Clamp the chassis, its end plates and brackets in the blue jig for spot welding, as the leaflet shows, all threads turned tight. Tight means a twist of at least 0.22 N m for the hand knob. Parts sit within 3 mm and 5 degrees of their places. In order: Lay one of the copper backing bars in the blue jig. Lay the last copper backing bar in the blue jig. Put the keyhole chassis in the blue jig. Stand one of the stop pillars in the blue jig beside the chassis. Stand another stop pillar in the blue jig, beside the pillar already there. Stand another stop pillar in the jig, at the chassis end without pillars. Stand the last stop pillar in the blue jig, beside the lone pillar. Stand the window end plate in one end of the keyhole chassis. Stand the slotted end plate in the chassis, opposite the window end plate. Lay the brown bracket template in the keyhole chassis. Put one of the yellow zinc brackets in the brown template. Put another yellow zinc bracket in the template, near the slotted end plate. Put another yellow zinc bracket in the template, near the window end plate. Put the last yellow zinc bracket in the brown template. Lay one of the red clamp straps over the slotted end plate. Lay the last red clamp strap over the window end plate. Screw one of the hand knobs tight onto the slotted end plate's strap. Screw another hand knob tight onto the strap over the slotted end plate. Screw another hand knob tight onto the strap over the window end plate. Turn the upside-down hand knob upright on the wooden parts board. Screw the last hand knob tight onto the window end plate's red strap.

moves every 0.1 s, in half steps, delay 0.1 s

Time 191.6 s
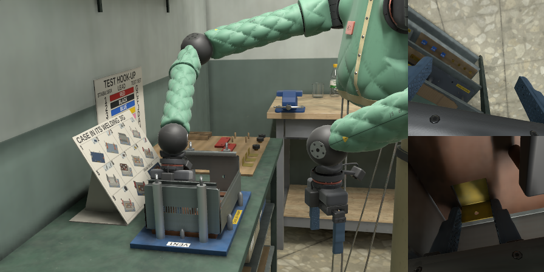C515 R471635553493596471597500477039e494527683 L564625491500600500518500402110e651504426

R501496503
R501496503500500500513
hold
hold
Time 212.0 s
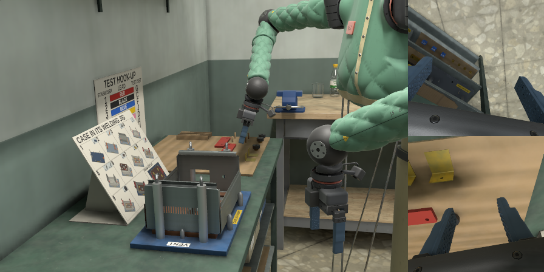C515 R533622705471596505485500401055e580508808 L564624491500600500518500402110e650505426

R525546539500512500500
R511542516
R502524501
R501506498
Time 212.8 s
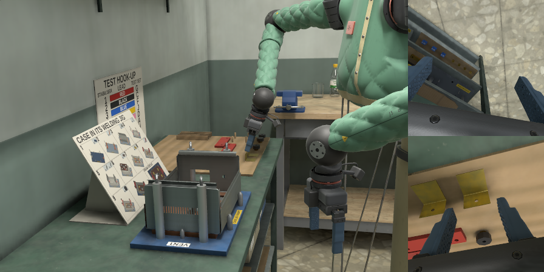C515 R539633714472596507476500403055e585509809 L564625492500600500518500402110e650505426

hold
hold
hold
hold
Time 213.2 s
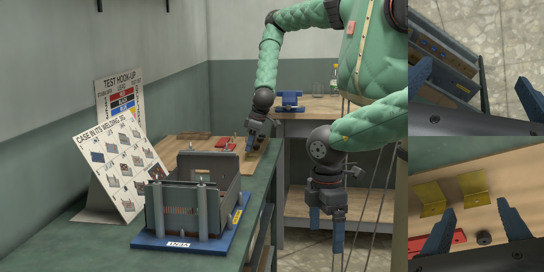C515 R539633714472596507476500403055e585509809 L564625491500600500518500402110e650505426

hold
R496510500
R490522502
R490528502
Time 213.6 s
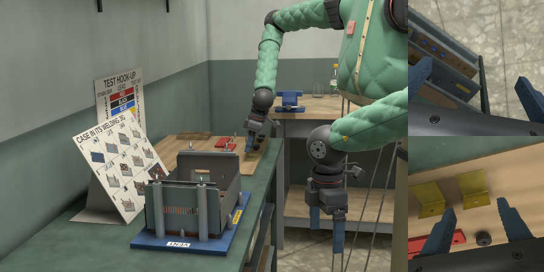C515 R539635714472596507476500403055e584509809 L564624491500600500518500402110e650505426

R497526503
R502522501
R502518501
hold
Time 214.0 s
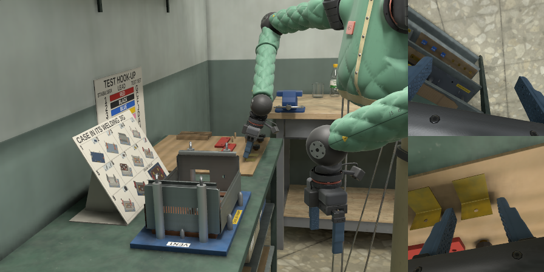C515 R537641714472596507476500403055e580512807 L564625492500600500518500402110e650505426

hold
R504498500
R503498499500500500460
R502498501500500500460
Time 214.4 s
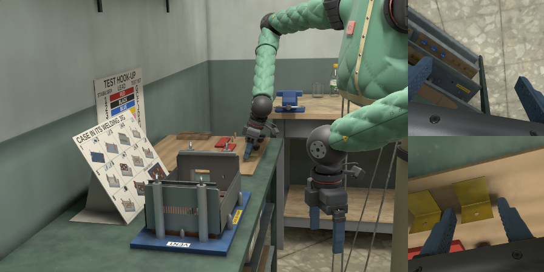C515 R538641714472596507476500403055e579512807 L564624491500600500518500402110e650505426

R502498501500500500460
R502498501500500500460
R502498501500500500490
R502498501500500500490
R502498501500500500490
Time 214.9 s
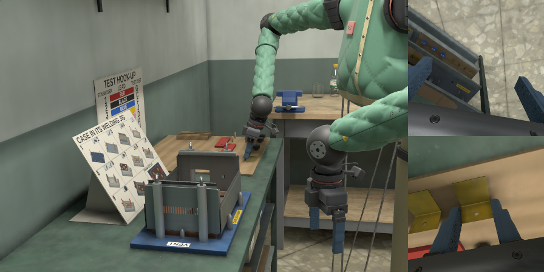C515 R538641714472596507476500403039e579512807 L564625491500600500518500402110e650505426

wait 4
R502478501
R500456496499496502500
R494436480499478502500
R484426461499456502500
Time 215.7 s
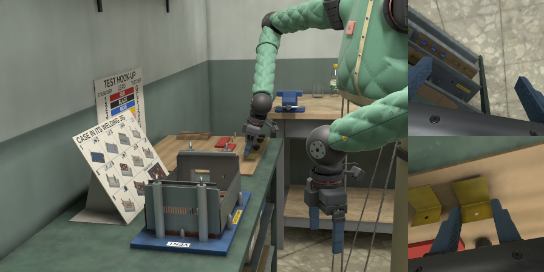C515 R537637714472596507477500403039e582511808 L564625492500600500518500402110e650505426

R475436443499438502500
R473454432499428502500
R471464426499422502500
R471464426497420501500
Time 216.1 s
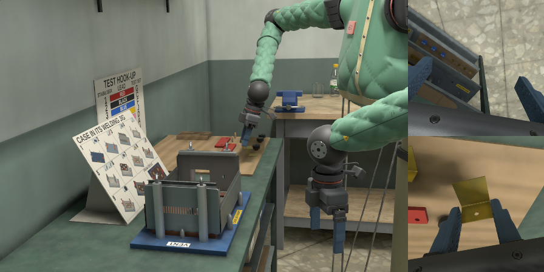C515 R533625703471595495517500401039e583508809 L564624491500600500518500402110e650505426

R472466429498420499500e452496481
R475464428498420499500e440492476
R476464429497420501500e434488471
R478464430497420501500
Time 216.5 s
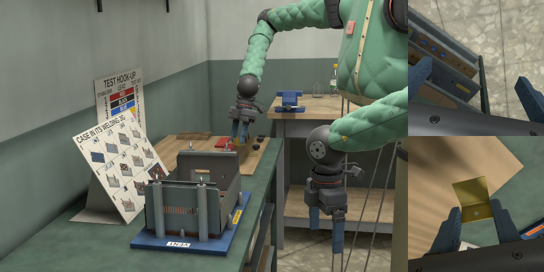C515 R526618688479595478568499427039e574507805 L564625491500600500518500402110e650505426

R477464431498422499500
R477466433498422499500
R477464433498420499500
R479466434498420499500e405478437
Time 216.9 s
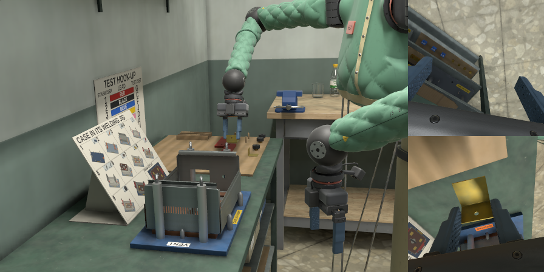C515 R520611673495595469597498476039e560505798 L564625491500600500518500402110e650504426

R479464434499420497500e400474428
R478464436499420497500e401472422
R477464438498420499500e405474417
R477466438498420499500
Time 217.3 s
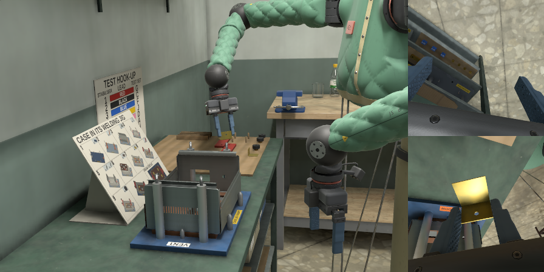C515 R515604659514595471594496533039e541500786 L564625491500600500518500402110e650504426

R476464439501420498500
R477464442501422498500
R475464441501422498500e421484400
R475466443498422499500e426480394
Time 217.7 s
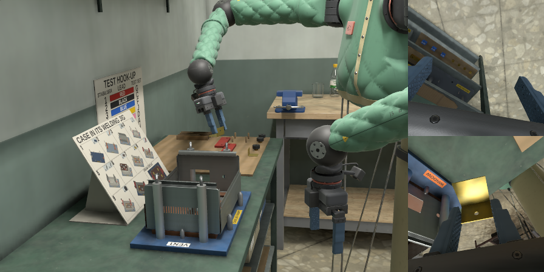C515 R509597646529594484561495579039e523496768 L564625491500600500518500402110e651505426

R473466442501422498500
R472468444501422498500
R470472443500422500500e443488390
R470478443500420500500e447486381
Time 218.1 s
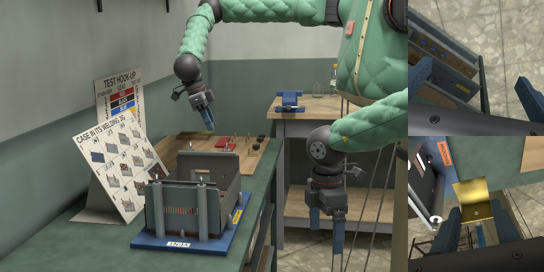C515 R503590634535594502509494599039e509492748 L564625491500600500518500402110e651505426

R468482443502420501500e452488383
R468490443502422501500e460494387
R465492441502420501500e465492389
R466502444502422501500e471500391
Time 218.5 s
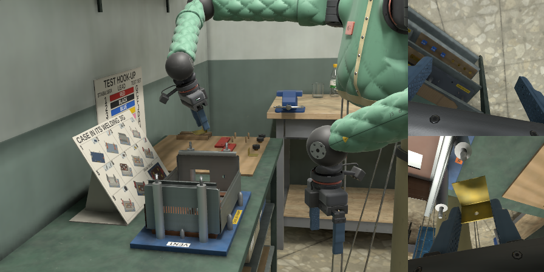C515 R495587621528593522453494588039e499488726 L564625491500600500518500402110e651504426

R465504441502420501500e475502391
R466506444502424501500e481504402
R470524448499432502500e486510411
R474542458499444502500
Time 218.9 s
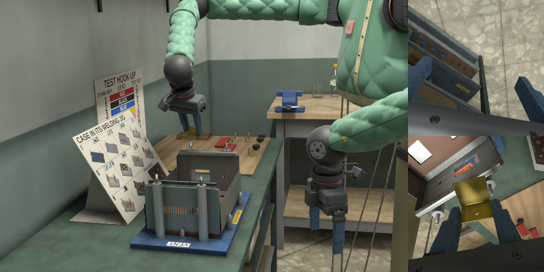C515 R487588609512593535413493548039e493487706 L564625491500600500518500402110e651504426

R486560477499468502500
R494572493499486502500
R501578503
R502578505e498552471
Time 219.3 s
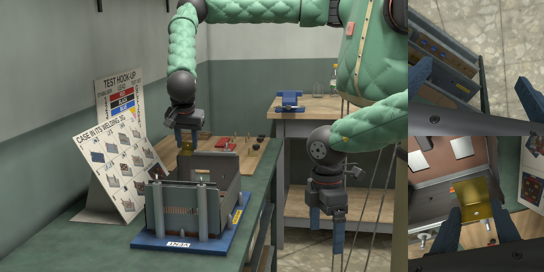C515 R483600602502593537403492523039e492493696 L564625491500600500518500402110e651505426

R503576503e498548469
R502576501
R504576502
R503572503
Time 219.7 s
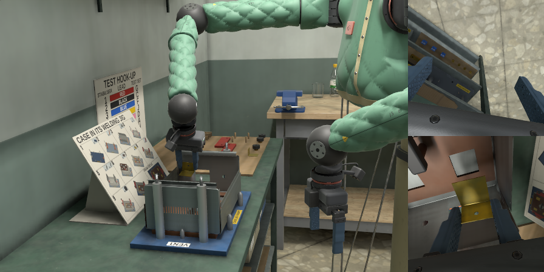C515 R483617602501593537403492523039e491503692 L564625491500600500518500402110e651505426

R501558503
R501542503
R504524502e502520481
hold
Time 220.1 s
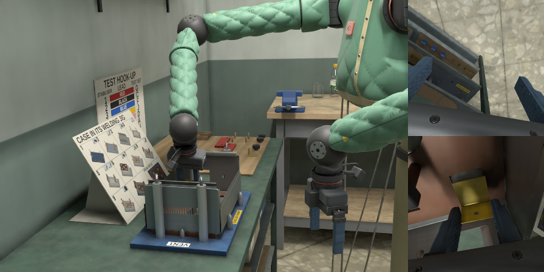C515 R483630602501593537403492523039e492512690 L564625491500600500518500402110e651505426

hold
R501496503
hold
hold
R500496504
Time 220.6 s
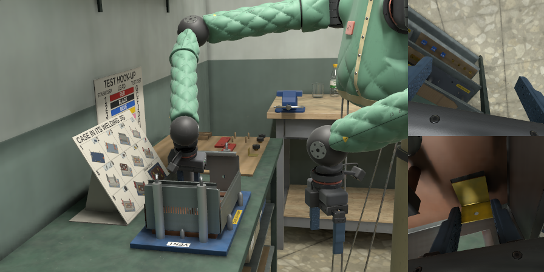C515 R483631602501593537403492523039e492512689 L564625491500600500518500402110e651505426

hold
hold
R501496503
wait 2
R502500501
R504502502
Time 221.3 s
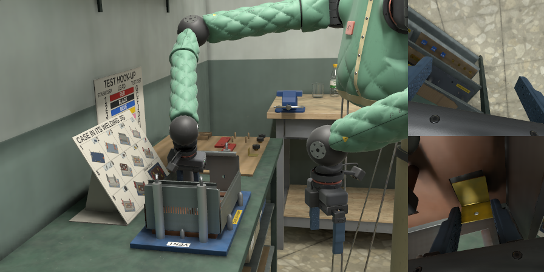C515 R483631603501593537403492523039e492511689 L564625491500600500518500402110e651505426

R503504503
R501506503
R502506501
R504504500
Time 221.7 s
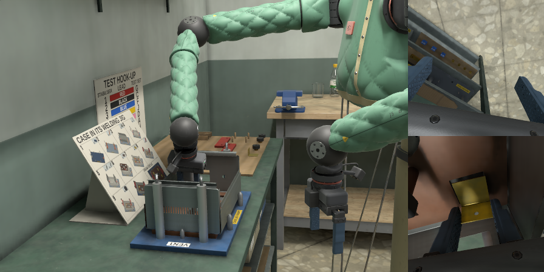C515 R483632603501593537403492523039e492512689 L564625491500600500518500402110e651505426

R504504502496500498500
R501504503492502494500
R500504504488502493500
R502504505488500493500
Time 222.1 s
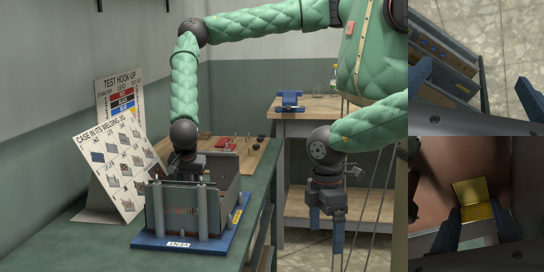C515 R483634602503594535403494524039e492514690 L564625491500600500518500402110e651505426

R502504505490500493500
R501502503
R502502501
R502500501
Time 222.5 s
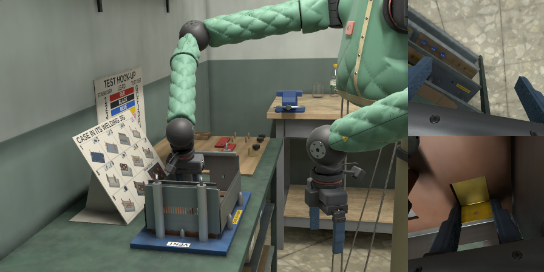C515 R483635603507596528403500524039e493516695 L564625491500600500518500402110e651505426

R502496501
R501498503
hold
hold
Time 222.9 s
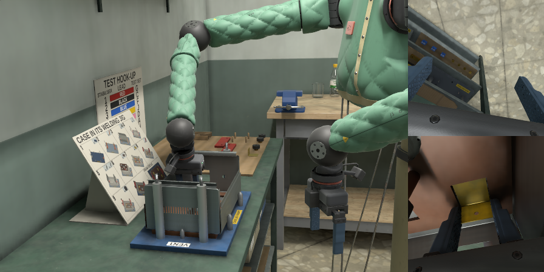C515 R483635602507596528403500524039e493516695 L564625491500600500518500402110e651505426

hold
hold
R503498503500500500513
hold
hold
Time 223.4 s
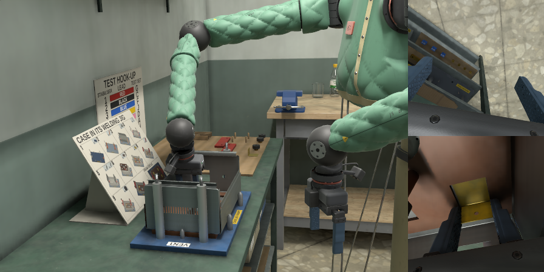C515 R483635603507596528403500524047e493516695 L564625491500600500518500402110e651505426

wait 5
R502496501
hold
hold
R504476502
R503452503
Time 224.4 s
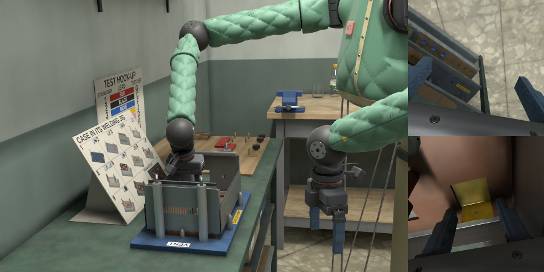C515 R483635603507596528403500524052e493516695 L564625491500600500518500402110e651505426

R501418503
R501394503e496444514
R502374501e496428514
R503372503e498430510
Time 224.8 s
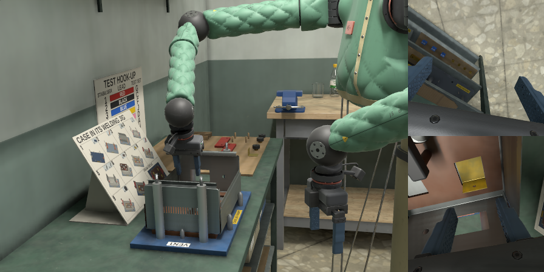C515 R483617603507596528403500524052e492507699 L564624491500600500518500402110e651504426

R505378509500506500500e502442520
R509388519500516500500e504450526
R522424540501540498500e508472543
R531460559501562498500e512490562
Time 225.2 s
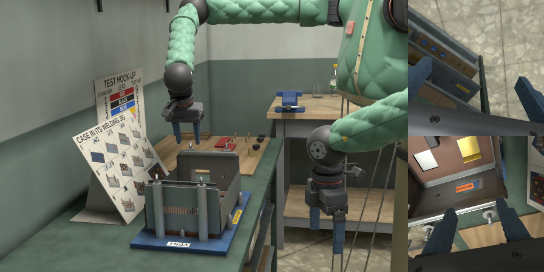C515 R485593605509596527405499532052e493493706 L564624491500600500518500402110e651504426

R540490574501574498500e518510580
R540498578500580500500e523514588
R542508579500582500500e528518595
R543512577501584498500e533520595
